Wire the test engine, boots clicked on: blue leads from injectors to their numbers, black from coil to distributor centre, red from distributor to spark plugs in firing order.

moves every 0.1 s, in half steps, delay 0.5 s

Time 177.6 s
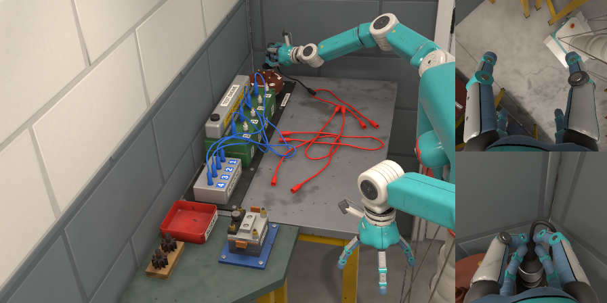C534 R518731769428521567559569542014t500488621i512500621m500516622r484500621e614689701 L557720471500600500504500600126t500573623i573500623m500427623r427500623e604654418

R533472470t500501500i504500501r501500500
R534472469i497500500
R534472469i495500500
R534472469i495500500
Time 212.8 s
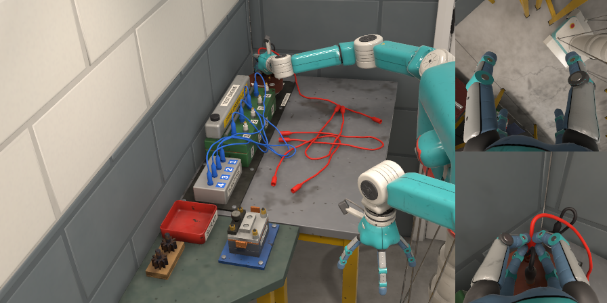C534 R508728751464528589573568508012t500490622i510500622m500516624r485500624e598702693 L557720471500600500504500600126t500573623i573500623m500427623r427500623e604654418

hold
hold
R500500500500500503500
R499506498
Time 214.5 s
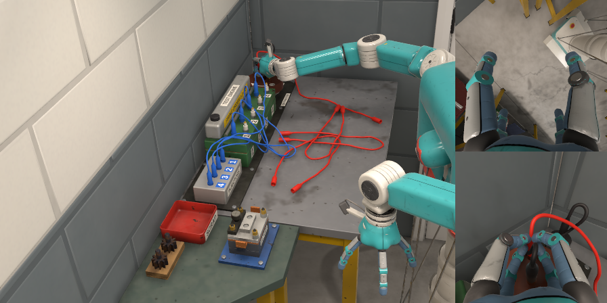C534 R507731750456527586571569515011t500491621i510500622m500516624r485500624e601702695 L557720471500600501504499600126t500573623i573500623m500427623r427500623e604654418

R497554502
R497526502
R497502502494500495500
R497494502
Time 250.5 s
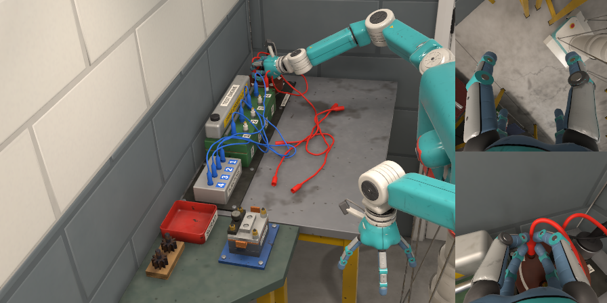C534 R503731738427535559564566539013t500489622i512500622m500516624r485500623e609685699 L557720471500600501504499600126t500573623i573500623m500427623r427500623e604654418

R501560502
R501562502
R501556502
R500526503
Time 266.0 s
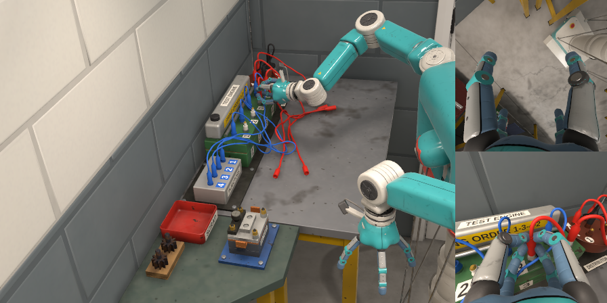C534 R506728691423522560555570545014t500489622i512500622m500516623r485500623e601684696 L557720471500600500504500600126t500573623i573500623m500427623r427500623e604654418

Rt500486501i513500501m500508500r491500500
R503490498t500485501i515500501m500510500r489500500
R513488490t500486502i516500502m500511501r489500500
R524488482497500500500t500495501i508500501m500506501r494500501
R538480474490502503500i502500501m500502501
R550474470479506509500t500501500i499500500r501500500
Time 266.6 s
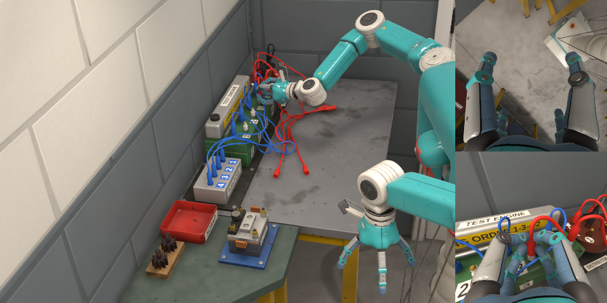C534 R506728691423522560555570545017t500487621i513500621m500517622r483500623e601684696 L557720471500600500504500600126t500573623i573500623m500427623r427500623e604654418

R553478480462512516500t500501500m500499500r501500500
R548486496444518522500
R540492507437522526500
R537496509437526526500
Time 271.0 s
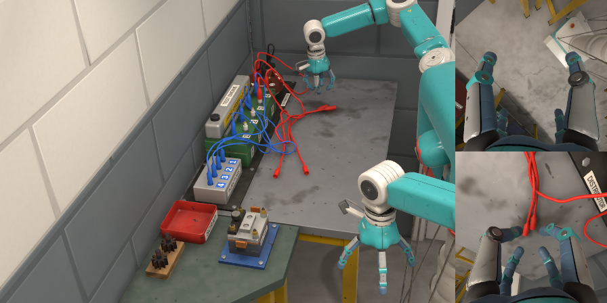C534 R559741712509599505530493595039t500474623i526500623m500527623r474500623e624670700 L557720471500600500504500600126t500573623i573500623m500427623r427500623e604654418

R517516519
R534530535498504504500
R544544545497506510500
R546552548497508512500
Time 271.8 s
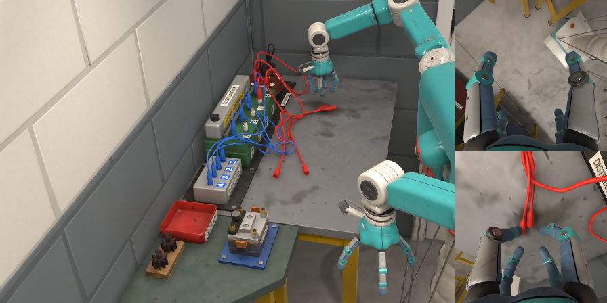C534 R564747718508600503532494595039t500474623i526500623m500527623r474500623e626669701 L557720471500600500504500600126t500573623i573500623m500427623r427500623e604654418

R503526500
R502518499
R503512498
R506504485
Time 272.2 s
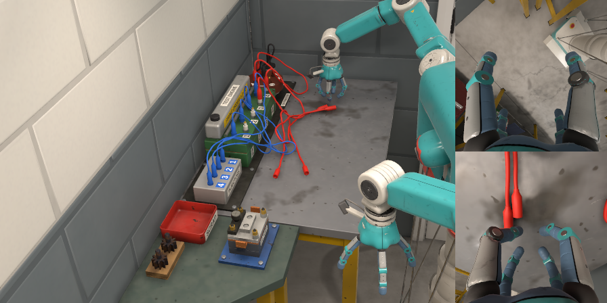C534 R572757726500600500537500593039t500474623i526500623m500527623r474500623e630669701 L557720471500600500504500600126t500573623i573500623m500427623r427500623e604654418

R511500472
R513496465
R512496466
R498498481
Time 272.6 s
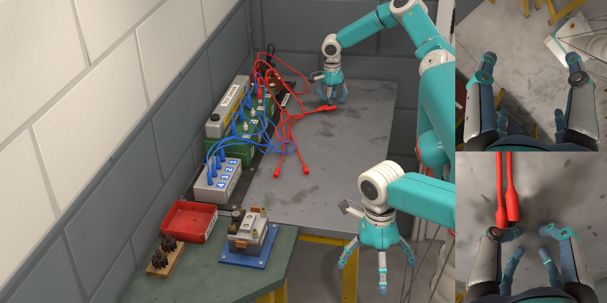C534 R572762726500600500537500593039t500474623i526500623m500527623r474500623e629671701 L557720471500600500504500600126t500573623i573500623m500427623r427500623e604654418

R482498496
R469498499
R464498492
R462498486502500499500
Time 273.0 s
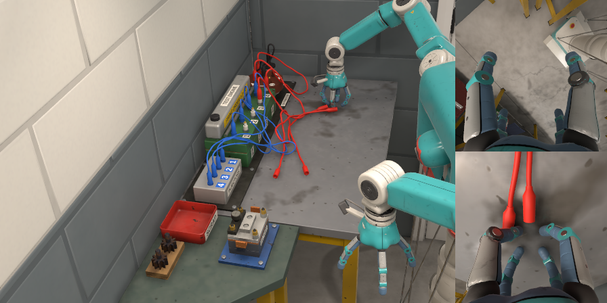C534 R575763720500600500537500593039t500474623i526500623m500527623r474500623e631669701 L557720471500600500504500600126t500573623i573500623m500427623r427500623e604654418

R459498483502500496500
R459496483506500491500
R464494485508500487500
R474496489506500485500
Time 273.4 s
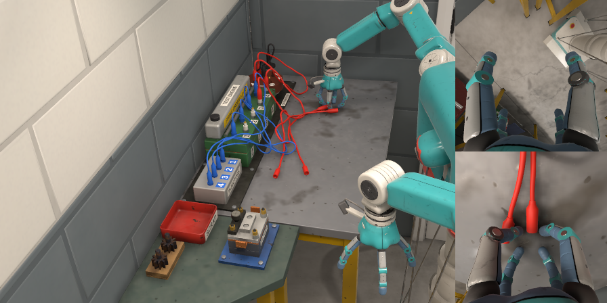C534 R570763718500600500537500593039t500474623i526500623m500527623r474500623e630670701 L557720471500600500504500600126t500573623i573500623m500427623r427500623e604654418

R488500494505500486500e466514495
R496500498e482502496
hold
hold
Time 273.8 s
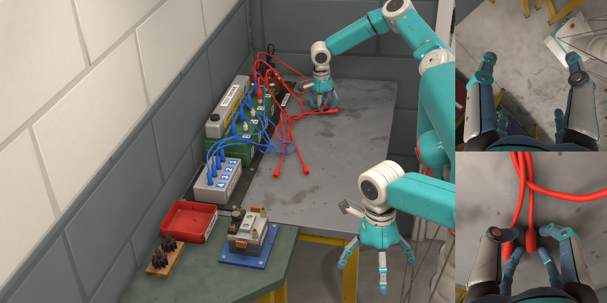C534 R561763715505600502537496593039t500474623i526500623m500527623r474500623e623675701 L557720471500600500504500600126t500573623i573500623m500427623r427500623e604654418

Ri501500501
Rt500503501i497500501m500496500r504500500
Rt500504500i496500500m500495500r505500500
Rt500505500i495500500m500495500r505500500
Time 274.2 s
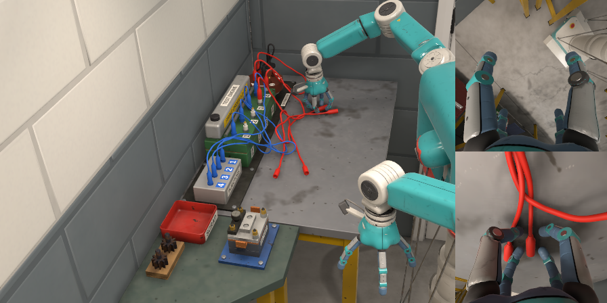C534 R559762714513599505537490593038t500475623i525500623m500527623r474500623e617678701 L557720471500600500504500600126t500573623i573500623m500427623r427500623e604654418

Rt500505500i495500500m500495500r505500500
Rt500505500i495500500m500495500r505500500
Rt500505500i495500500m500495500r505500500
Rt500505500i495500500m500495500r506500500
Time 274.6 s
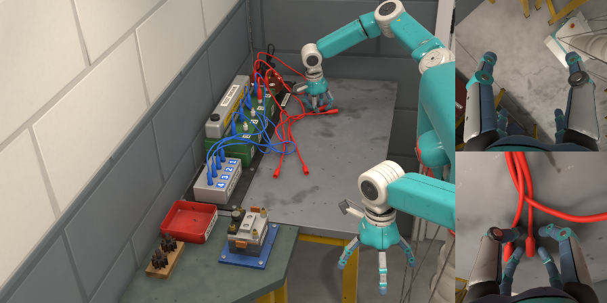C534 R559762714512599505537491593036t500476623i524500623m500525623r475500623e617678701 L557720471500600500504499600126t500573623i573500623m500427623r427500623e604654418

Rt500505500i495500500m500499499r501500499
Rt500504500i495500500m500500499r500500499
Ri495500500
Rt500503499i495500498m500493498r507500498
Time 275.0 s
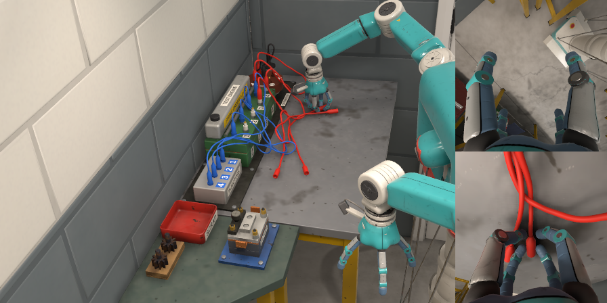C534 R559763714512599505537491593024t500482623i519500623m500520623r480500623e617678701 L557720471500600500504500600126t500573623i573500623m500427623r427500623e604654418

Rt500512493i483500490m500481491r519500491
Rt500519487i473500481m500471482r529500482
Rt500521486i471500478m500469479r531500479
hold
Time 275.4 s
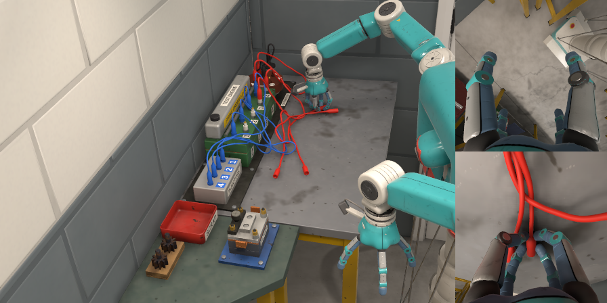C534 R559763714512599505537491593019t500487623i514500623m500519623r481500623e617678701 L557720471500600500504500600126t500573623i573500623m500427623r427500623e604654418

hold
hold
hold
R502500499
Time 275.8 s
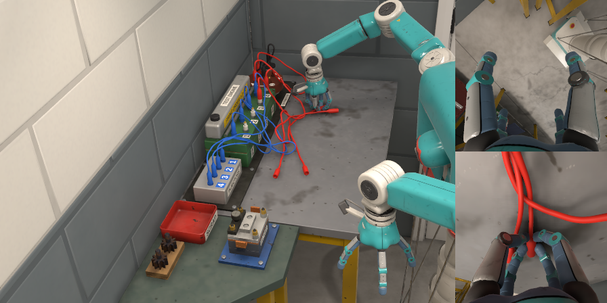C534 R559763714513599505537491593014t500489622i512500622m500516622r485500622e617678701 L557720471500600500504500600126t500573623i573500623m500427623r427500623e604654418

hold
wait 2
R500500500e504510502
Re505518504
Re508520504
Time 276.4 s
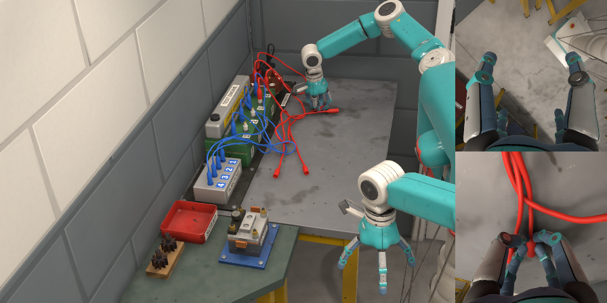C534 R559763714513599505537490593013t500489622i511500622m500516622r485500622e616678701 L557720471500600500504500600126t500573623i573500623m500427623r427500623e604654418

Re508520504
Re511522504
Re511526504
Re508526504
Re508526504
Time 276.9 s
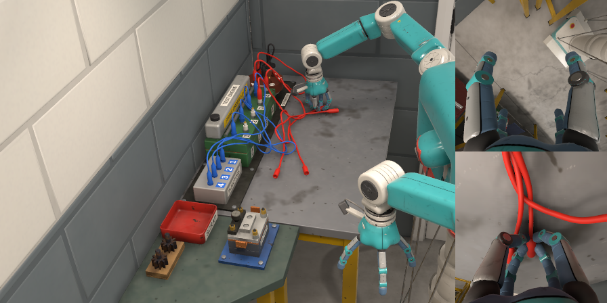C534 R559763714513599505537490593013t500489622i511500622m500516622r485500622e617680701 L557720471500600500504500600126t500573623i573500623m500427623r427500623e604654418

Re510528503 Le499502498
Re511532502
Re508534501
Re510540500
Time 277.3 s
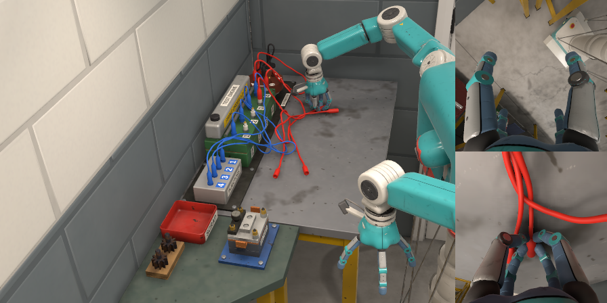C534 R559763714513599505536490593013t500489622i511500622m500516622r485500622e619684702 L557720471500600500504500600126t500573623i573500623m500427623r427500623e604654418

Re512542499
Re510544497
Re506546495
R500498500e505548494
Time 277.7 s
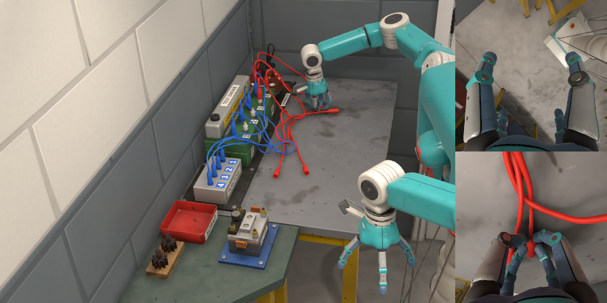C534 R559763714513599505536490593013t500489622i511500622m500516622r485500622e621690702 L557720471500600500504500600126t500573623i573500623m500427623r427500623e604654418

R500488500e502528496
R500474500501500502500e503502500
R496452505504502509500
R488436511506508521500
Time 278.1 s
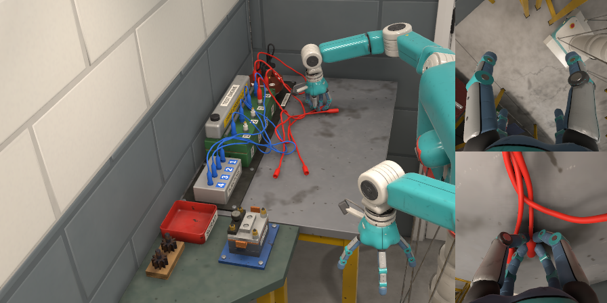C534 R559763714513599505537491593013t500489622i511500622m500516622r485500622e623699702 L557720471500600500504500600126t500573623i573500623m500427623r427500623e604655418

R480430520507512532500
R474434525507516540500
R469438529507518545500
R467444530506518548500
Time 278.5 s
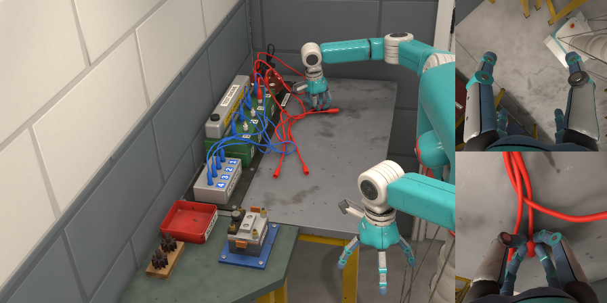C534 R559761714512599505537490593013t500489622i511500622m500516622r485500622e624704701 L557720471500600500504500600126t500573623i573500623m500427623r427500623e604655418

R467450530506520551500
R467454530504520555500
R467456533502518556500
R467458533500518556500
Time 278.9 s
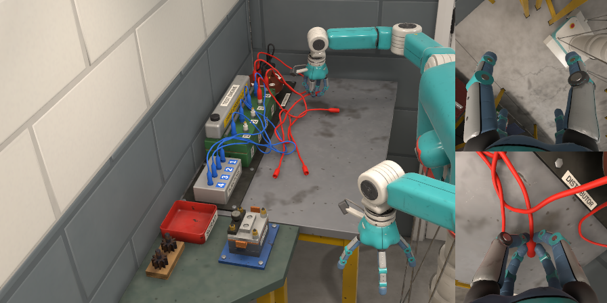C534 R554747718491599510546495589013t500489622i511500622m500516622r485500622e631697703 L557720471500600500504500600126t500573623i573500623m500427623r427500623e604655418

R464462532497516555500
R463464533497514555500
R462464536497512555500
R459466536494510555500
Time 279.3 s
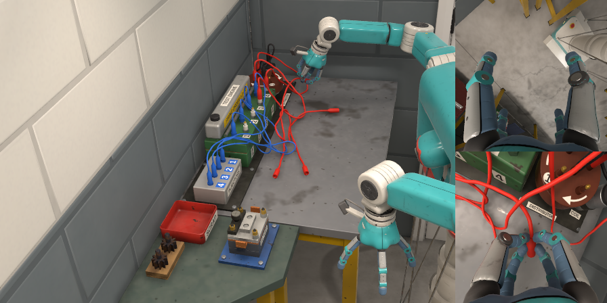C534 R546736725457589518557512581013t500489622i511500622m500516622r485500622e640699703 L557720471500600500504500600126t500573623i573500623m500427623r427500623e604655418

R455470539493508553500
R450476543493508550500e458548481
R450494543494506545500
R456516538495504536500
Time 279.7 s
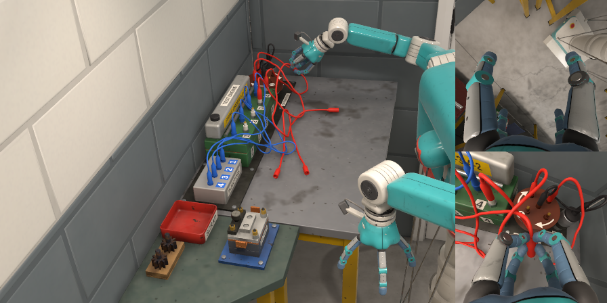C534 R537727732427564524557537574013t500489622i511500622m500516622r485500622e644711701 L557720471500600500504500600126t500573623i573500623m500427623r427500623e604655418

R471528525497502525500
R489528508498500514500
R498516501
R501504502500500503500
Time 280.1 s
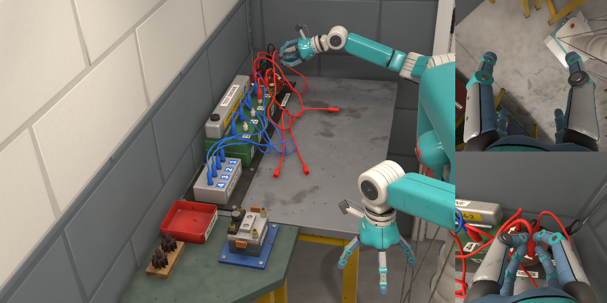C534 R527720741409533527542561568013t500489622i511500622m500516622r485500622e638724696 L557720471500600500504500600126t500573623i573500623m500427623r427500623e604655418

hold
hold
R502496499
hold
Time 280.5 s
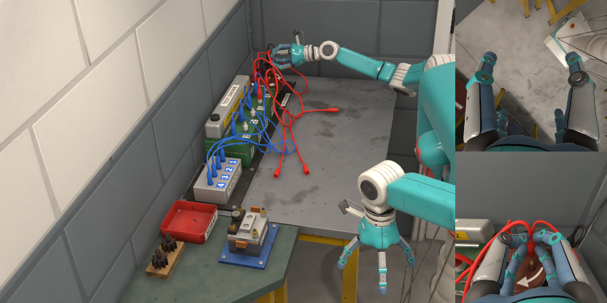C534 R520725747405515527530570565013t500489622i511500622m500516622r485500622e630731692 L557720471500600500504500600126t500573623i573500623m500427623r427500623e604655418

R504498499
R507504500499500498500
R509510498
R504516499499500498500
